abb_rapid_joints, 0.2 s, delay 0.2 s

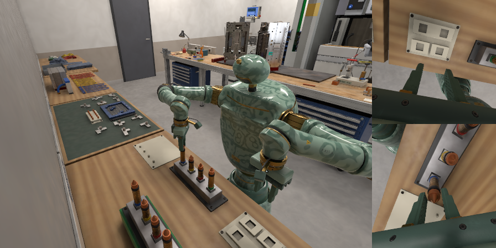R joints 110 30 -86 109 139 -116 -13, 447 -93 154, 0 1 -100, 75 66 1, 29. L joints 126 69 -94 114 153 -130 94, 424 339 209, 0 -1 -100, 1 -100 1, 40. Torso joints 263. Base. Camera 865 565 700, -49 -73 -48, -82 57 -2
T_ROB_R: MoveAbsJ [109.8,29.8,-86.4,109.3,138.7,-116.2,-12.6], vmax, fine, tool0;
T_ROB_R: g_MoveTo 28.7;
T_ROB_L: MoveAbsJ [125.6,69.4,-94.1,114.4,153.5,-129.9,94.0], vmax, fine, tool0;
T_ROB_L: g_MoveTo 40.3;
Set_torso [263.3];
Set_base [0.0,0.0,0.0];

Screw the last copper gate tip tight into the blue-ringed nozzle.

T_ROB_R: MoveAbsJ [100.3,28.5,-75.3,109.4,141.3,-129.9,-54.0], vmax, fine, tool0;
T_ROB_L: MoveAbsJ [125.4,69.4,-94.1,114.4,153.3,-129.8,93.9], vmax, fine, tool0;
Set_base [0.1,0.0,0.0];
